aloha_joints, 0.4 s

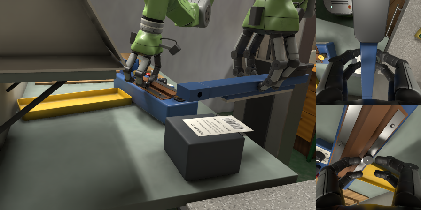R joints -33 40 0 67 119 136 125, 566 69 74, 10 -14 -98, 83 56 0, 28, tips 19 -22 130, 18 22 131, -18 21 130, -18 -21 130. L joints 26 -7 82 39 118 151 1, 483 396 160, 0 0 -100, 1 100 0, 29, tips 18 22 146, 18 -22 145, -18 -23 146, -18 22 146. Torso joints 823. Base. Camera 926 731 292, -50 -79 -35, -85 52 5
[0.458, -0.122, 1.424, 0.686, 2.057, 2.627, 0.020, 0.23, 0.018, 0.022, 0.146, 0.018, -0.022, 0.145, -0.018, -0.023, 0.146, -0.018, 0.022, 0.146, -0.581, 0.705, -0.002, 1.173, 2.069, 2.372, 2.182, 0.22, 0.019, -0.022, 0.130, 0.018, 0.022, 0.131, -0.018, 0.021, 0.130, -0.018, -0.021, 0.130, 0.823, 0.000, 0.000, 0.000]

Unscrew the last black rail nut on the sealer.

[0.457, -0.124, 1.430, 0.685, 2.054, 2.630, 0.018, 0.11, 0.018, -0.011, 0.129, 0.019, 0.024, 0.117, -0.017, 0.023, 0.117, -0.017, -0.023, 0.119, -0.568, 0.794, -0.046, 1.075, 2.009, 2.511, 2.839, 0.13, 0.019, -0.016, 0.130, 0.018, 0.015, 0.131, -0.018, 0.015, 0.130, -0.018, -0.015, 0.130, 0.823, 0.000, 0.000, 0.000]
